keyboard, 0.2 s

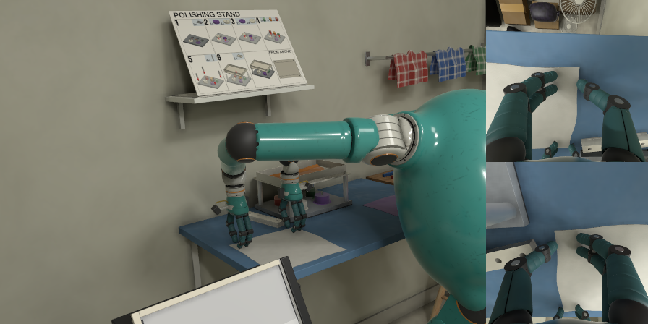R 121 541 1471, -1 100 1, 53 1 -85, 29, tips 0 -23 146, 12 22 146, -12 22 147. L -52 539 1366, 0 100 2, -52 -2 86, 29, tips 0 24 146, 12 -23 147, -12 -23 147. Base. Camera 558, -2 21 98, 100 7 0

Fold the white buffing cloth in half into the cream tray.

R> f2 w1 middle 0 1 0 L> f3
